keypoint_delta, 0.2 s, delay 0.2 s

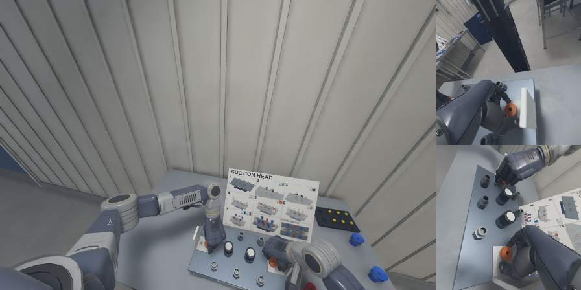R 211 671 225, 15 99 -4, -68 13 72, 20, tips 16 23 124, 15 70 125, 6 45 63, -10 42 56, -22 42 51. L -40 671 289, -15 99 4, -28 -8 96, 20, tips 17 -23 124, 16 -70 126, 6 -45 62, -10 -43 56, -22 -42 51. Base. Camera 767, 0 54 84, 100 0 0

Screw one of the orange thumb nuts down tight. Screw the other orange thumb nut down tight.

R500501500514499528481501470t500499500i501500500m500500500r500500500l501499501 L500500501479497478519501523t499500500i500500500m500501506r500503504l501503503 B500500500
